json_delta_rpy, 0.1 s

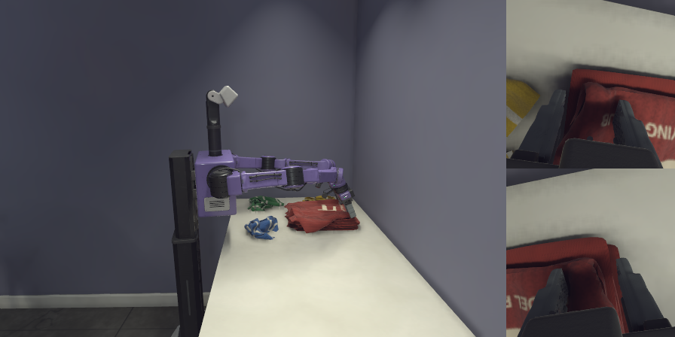R 702 -45 880, 38 -5 -93, -14 -99 -1, 50. L 732 175 878, 37 -5 -93, -14 -99 0, 50. Base. Camera 57 -1548 1456, 11 97 -21, 99 -12 -3

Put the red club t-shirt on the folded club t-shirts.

{"right": {"position": {"x": -9.3, "y": 0.2, "z": 19.0}, "rotation": {"roll": -0.3, "pitch": 0.7, "yaw": 0.1}, "grip": 0.62}, "left": {"position": {"x": -8.3, "y": 3.0, "z": 20.0}, "rotation": {"roll": 0.2, "pitch": 0.4, "yaw": 0.0}, "grip": 0.62}}
